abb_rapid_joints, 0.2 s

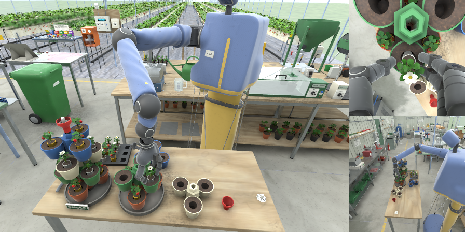R joints 96 9 -115 75 -69 11 -24, 877 29 214, 0 0 -100, -100 0 0, 45, tips 0 -35 177, 15 33 179, -15 33 178. Torso joints 931. Base. Camera 1279 432 895, -70 -47 -54, -56 83 1
MoveAbsJ [96.1,9.4,-114.9,74.5,-68.5,11.5,-24.0], vmax, fine, tool0;
g_MoveTo 45.1;
Set_thumb [0.0,-34.7,177.1];
Set_index [15.2,33.1,178.6];
Set_middle [-15.2,32.9,178.5];
Set_torso [931.5];
Set_base [0.0,0.0,0.0];

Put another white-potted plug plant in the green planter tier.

MoveAbsJ [97.2,9.6,-114.4,75.0,-69.5,12.2,-23.9], vmax, fine, tool0;
g_MoveTo 52.0;
Set_thumb [0.0,-37.6,176.9];
Set_index [15.2,37.1,178.6];
Set_middle [-15.2,36.9,178.4];
